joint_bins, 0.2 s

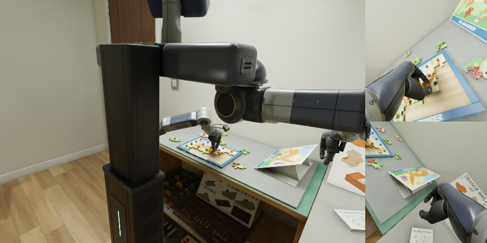R joints 101 98 -99 103 118 -45 -35, 403 -410 190, 3 2 -100, 91 42 4, 12, tips 15 28 125, 15 66 126, 6 44 74, -10 40 66, -21 39 60. L joints 33 28 -88 112 -7 -94 63, 418 46 57, 4 1 -100, -99 -10 -4, 1, tips 15 -34 124, 16 -55 125, 7 -45 63, -10 -43 56, -22 -42 51. Torso joints 635. Base. Camera -398 -443 518, 71 63 -32, 68 -74 4

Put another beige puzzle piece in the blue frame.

128 128 128 128 128 128 128 31 128 128 128 128 128 128 128 128 128 128 128 128 128 128 128 131 126 125 126 126 132 129 0 128 128 128 128 128 128 128 128 128 128 128 128 128 128 128 128 128 128 128
